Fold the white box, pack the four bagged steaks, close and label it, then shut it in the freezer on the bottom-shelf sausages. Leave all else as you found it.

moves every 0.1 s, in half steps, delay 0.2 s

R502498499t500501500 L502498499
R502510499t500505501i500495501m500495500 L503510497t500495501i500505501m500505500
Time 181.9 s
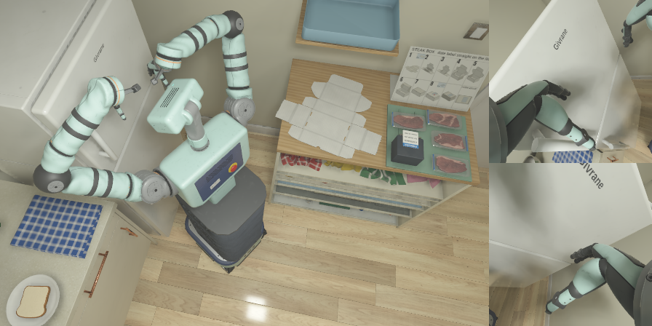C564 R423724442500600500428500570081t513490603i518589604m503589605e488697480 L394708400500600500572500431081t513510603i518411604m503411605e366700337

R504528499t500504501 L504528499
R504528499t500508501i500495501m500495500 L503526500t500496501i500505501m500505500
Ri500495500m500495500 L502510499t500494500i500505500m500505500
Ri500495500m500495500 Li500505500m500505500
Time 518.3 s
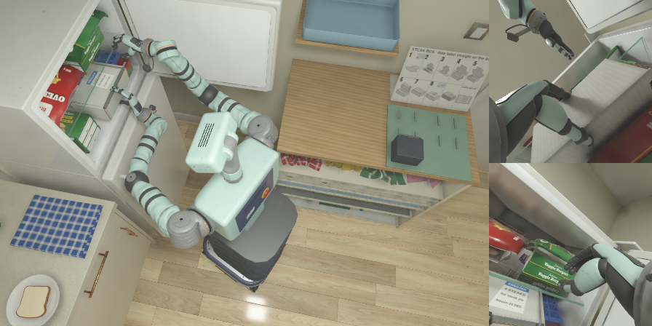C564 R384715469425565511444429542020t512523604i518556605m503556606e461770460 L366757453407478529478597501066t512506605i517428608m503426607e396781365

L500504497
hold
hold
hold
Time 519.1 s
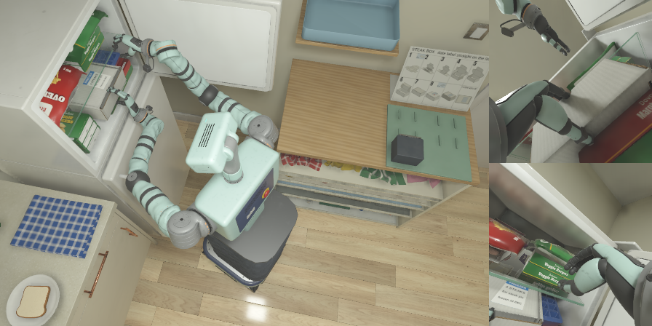C564 R384715469425565511444428542020t512523604i518556605m503556606e461770460 L364758453407479529478598500066t513504605i517426608m503424607e396781365

Lt500502499i500499500m500499500
Lt500502499i500499500m500499500
Lt500506498i500494498m500494500
Lt500511495i500482493m501482496
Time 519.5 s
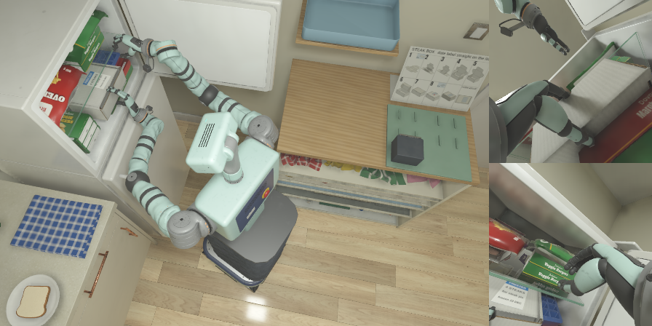C564 R384715469425565511444428542020t512523604i518556605m503556606e461770460 L364758453407479529478598500072t513507604i517423607m503421607e396781365

Lt500515492i500476488m501475490
Lt500516490i500475486m501478488
Lt498510494i500486491m500488491
Lt500505497i500495497m500496496
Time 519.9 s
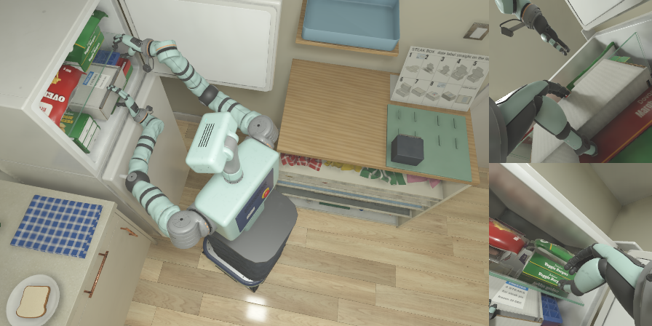C564 R384715469425565511444428542020t512523604i518556605m503556606e461770460 L364759453407479529478598500081t513521597i517401597m504399599e396781365

hold
Lt501500500
hold
Lm500501500
hold
L505496496
L516496494
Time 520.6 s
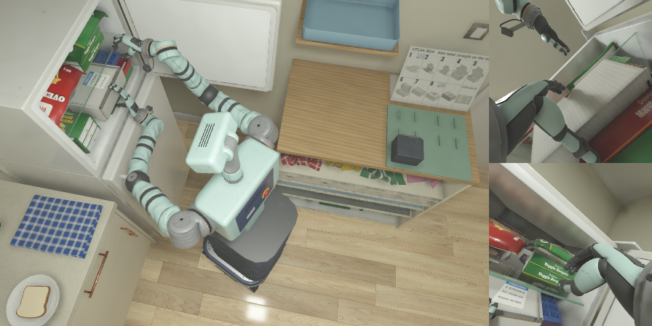C564 R384715469425565511444428542020t512523604i518556605m503556606e461770460 L364759453407479529478598500081t513526594i517396594m504395595e396781365

L531494490e500500500
L544492487e499502498
L554494480e499512496
L554504465502504496500e490524479
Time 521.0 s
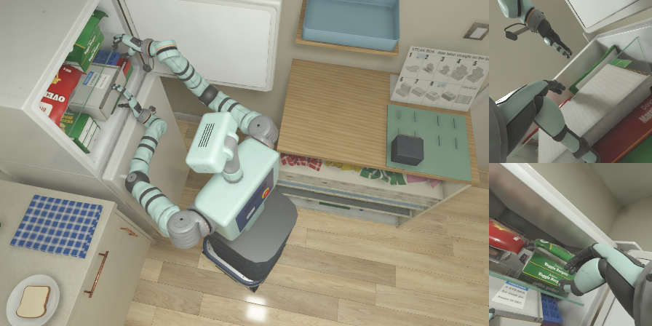C564 R384715469425565511444428542020t512523604i518556605m503556606e461770460 L370758452407479529478598500081t513526594i517396594m504396595e395782364

L551510446501506492500e482532463
L549516427500508487500e476542450
L548522415498510486500e479550442
L548526412498510486500e485554439
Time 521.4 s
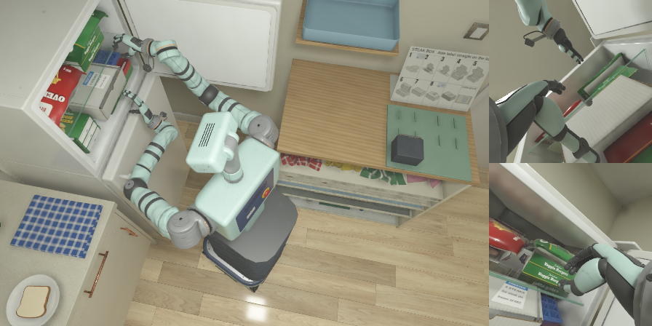C564 R384715469425565510444428542020t512523604i518556605m503556606e461770460 L382761441407486534485599500081t513526594i517396594m504396595e391789356

L548524412500510484500e495554441
L547526413499508483500e502556443
R503498497501500502500 L545528414497508484500e507556444
R505506490503498500500 L535542418496508485500e507552437
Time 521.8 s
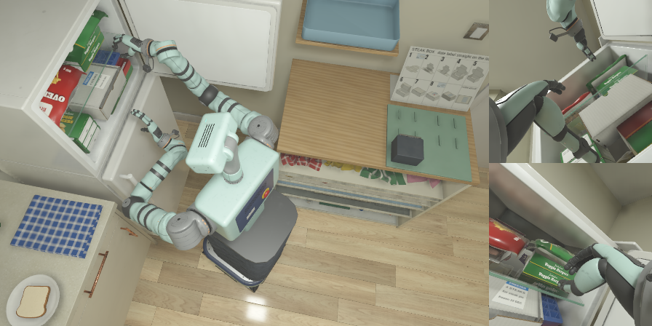C564 R384715468425565511444428542020t512523604i518556605m503556606e461770460 L393768422409499542498600499081t513526594i517396594m504396595e390801343

R507518484506496500500 L521554422494508484500
R511542467513494502500 L512562427494508484500
R517564452520492504500 L506566430493508485500
R517576446522490505500 L504570431491510487500
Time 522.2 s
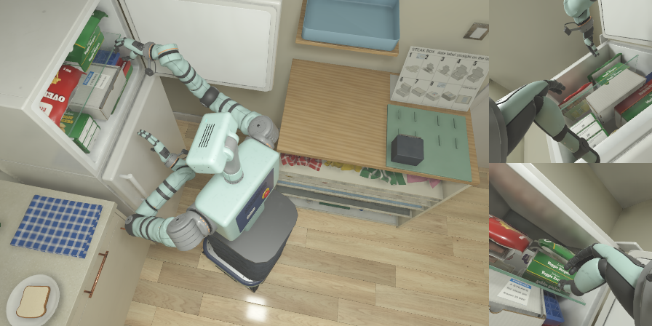C564 R386720465423563512444426537020t512523604i518556605m503556606e463776460 L399780406413512549510599494081t513526594i517396594m504396595e391811327

R513578447522488505500 L506570430490510485500e496502412
R499576462517490504500 L506570430490508485500e496494415
R481572477513492502500 L504572428491508484500e497488413
R473568486510494502500 L498568423491506484500
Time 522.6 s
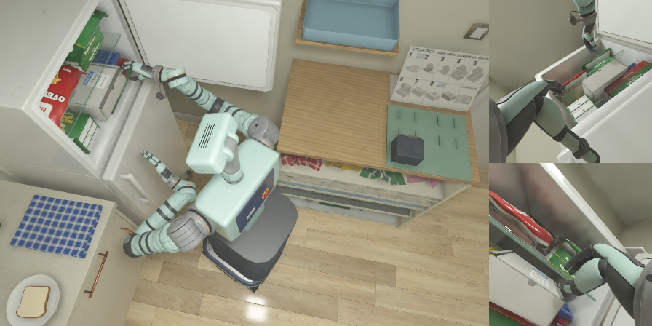C564 R387737455420558516446419520020t512523604i518556605m503556606e470794459 L400796390420525554520597486081t513526594i517396594m504396595e391812307

R471564491508494504500 L492562420491502487500
R475554492508496504500 L491558421491500489500
R484540493507496502500 L491556421491498489500
R492520496 L490556420492498491500e504456431
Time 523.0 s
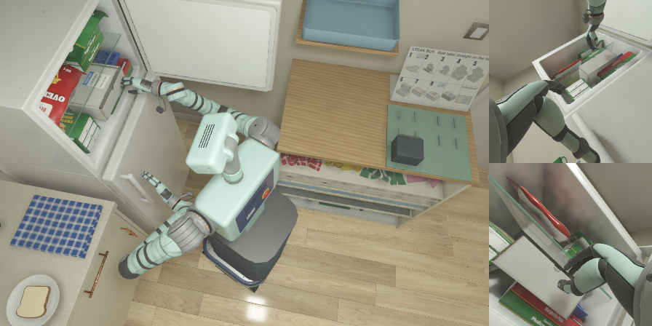C564 R381752452418555517447416512020t512523604i518556605m503556606e474804457 L399811373425536555529593479081t513526594i517396594m504396595e392807287

L490554420492498491500e504452439
L491546431492498491500
L493536448494500492500
L497518471
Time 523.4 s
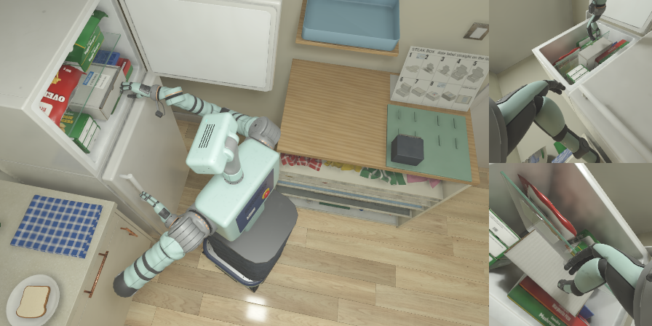C564 R379755452418554517447416510020t512523604i518556605m503556606e475805456 L397823356427545552536589474081t513526594i517396594m504396595e393798274

R503498500 L501504492499498498500
hold
hold
hold
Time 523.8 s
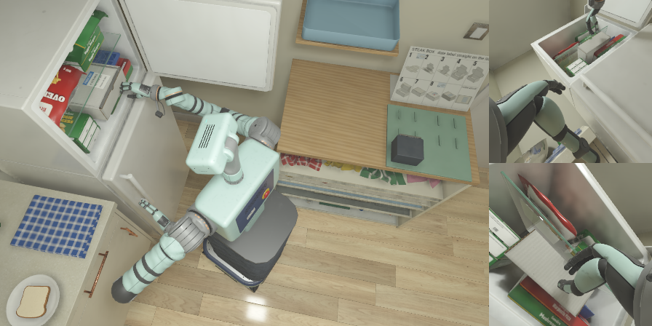C564 R379755452418554517447416511020t512523604i518556605m503556606e475805456 L396826353428547551538588473081t513526594i517396594m504396595e394796271

hold
R504496502 L504498502
R505496503 L504498505
hold
hold
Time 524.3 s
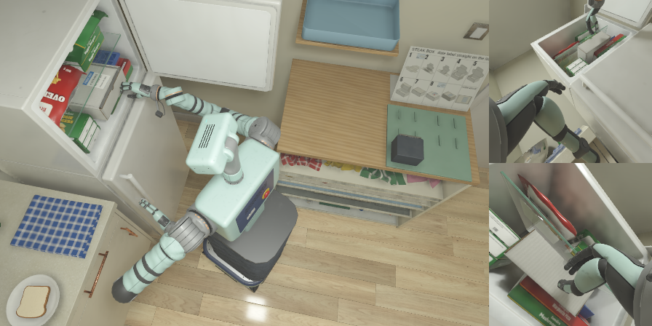C564 R380755452418554517447416510020t512523604i518556605m503556606e476805456 L397826353428547551538588473081t513526594i517396594m504396595e394796272

hold
Rt500505501i500507500m500507500
Rt500508500i500516500m500513500
Ri500519501m500519503
Rm500519502
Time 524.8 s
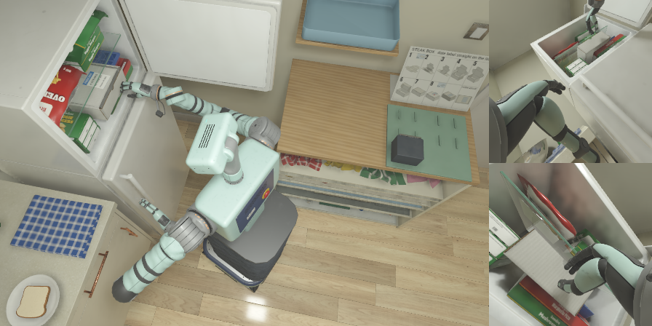C564 R380755452418554517447416511023t512526605i518562606m503562606e476805456 L397826353428547551538588473081t513526594i517396594m504396595e394796272

Ri500509500m500519500
Ri500507499m500515497
Ri500507499m500510497
Ri500505500
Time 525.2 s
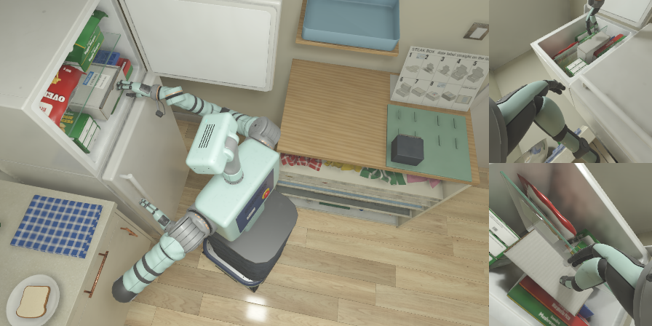C564 R380755452418554517447416511037t512531604i518577606m503584607e476805456 L397826353428547551538588473081t513526594i517396594m504396595e394796272

Ri500503500
Ri500503500m500501500
Ri500505499
hold
R500498500i500504498
R487498503
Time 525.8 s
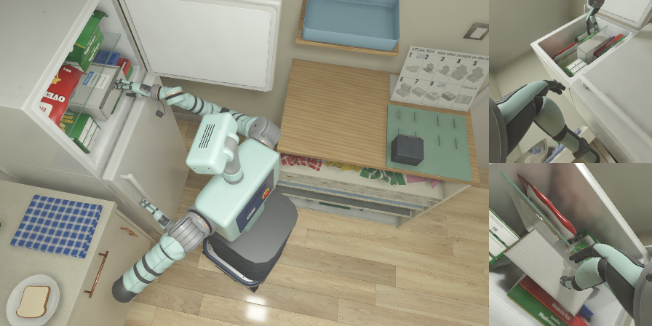C564 R380755452418554517447416511044t512531604i518586605m503590605e476805456 L397826353428547551538588473081t513526594i517396594m504396595e394796272

R474498506
R462498508
R455500509i500503499
R460498508
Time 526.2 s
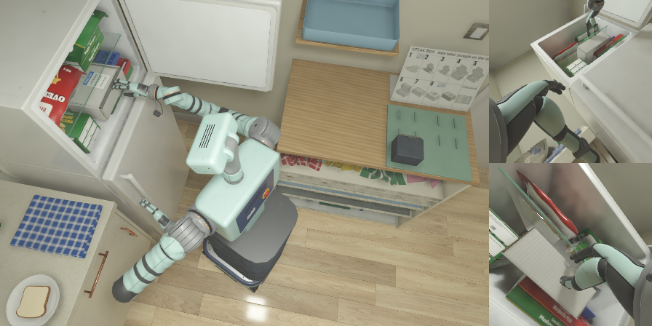C564 R375755453418554517447416511044t512531604i518586605m503590605e473803456 L397826353428547551538588473081t513526594i517396594m504396595e394796272

R470498507
R475496505
R477496507t501500500
R474498509t502503499
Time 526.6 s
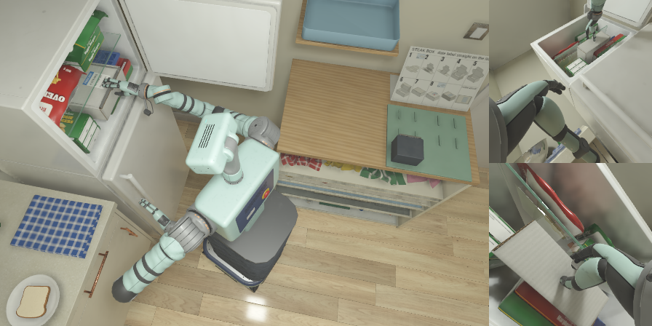C564 R366755455418554517447416511045t512531604i518588605m503590605e469799454 L397826353428547551538588473081t513526594i517396594m504396595e394796272

R472498508t503506497
R473498505
R475498505t502506497
R481496506t501507497
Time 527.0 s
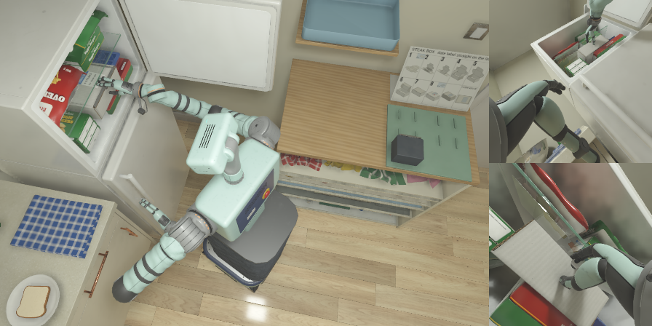C564 R360755456418554517447416511044t514533603i518588605m503590605e465796453 L397826353428547551538588473081t513526594i517396594m504396595e394796272

R487496503t500507497
Rt499506497
R501494502t498503499
Rt497500500
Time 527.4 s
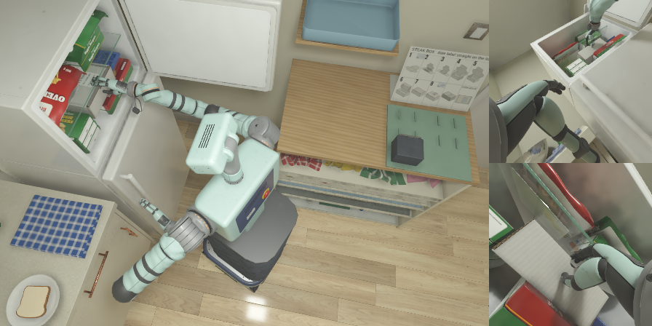C564 R355755457418554517447416511039t515538601i518588605m503590605e464793453 L397826353428547551538588473081t513526594i517396594m504396595e394796272

Rt496496502
R501498502t497492503
R494498502t498490504
R484498503t501490504
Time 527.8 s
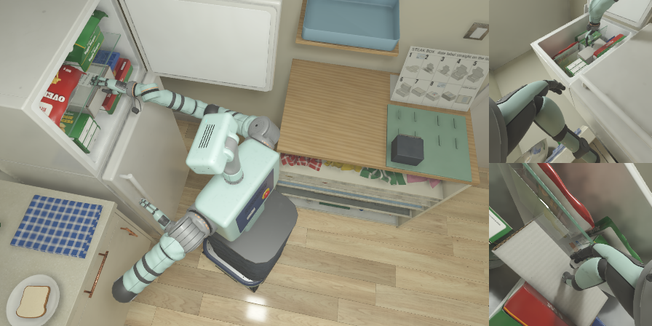C564 R355755457418554517447416511039t512537601i518588605m503589605e463793453 L397826353428547551538588473081t513526594i517396594m504396595e394796272

R474498506t505493503
R467498507t507499501
R465498506t508506499
R465498506t505510497
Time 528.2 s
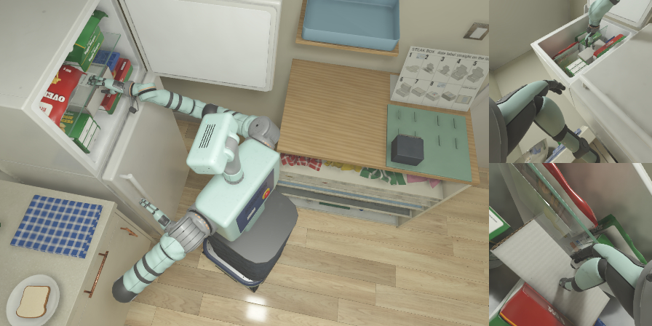C564 R350755458418554517447416511050t513526605i518588605m503589605e460789451 L397826353428547551538588473081t513526594i517396594m504396595e394796272

R467498504500500500500t501511496
R468496506t496510496
R468496506t491508496
R468496506500500500500t490507496
